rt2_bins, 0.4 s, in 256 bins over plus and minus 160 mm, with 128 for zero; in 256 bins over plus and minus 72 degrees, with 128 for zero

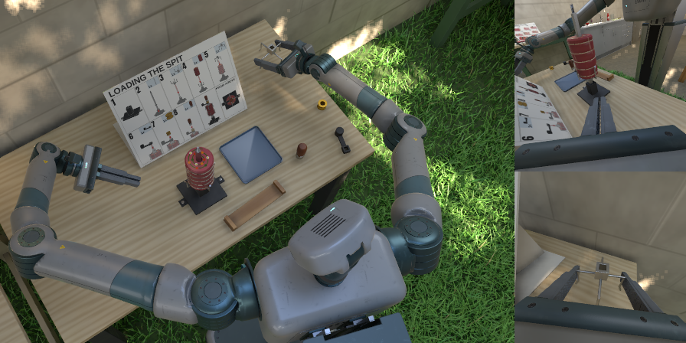R 911 -156 803, 72 45 -53, 53 -85 1, 98. L 524 373 859, -30 -84 -45, -94 34 0, 4. Base. Camera -117 276 2338, 36 -16 -92, -27 -96 6

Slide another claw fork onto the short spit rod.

0 100 153 197 128 127 149 79 128 128 128 128 128 128 241 128 128 128
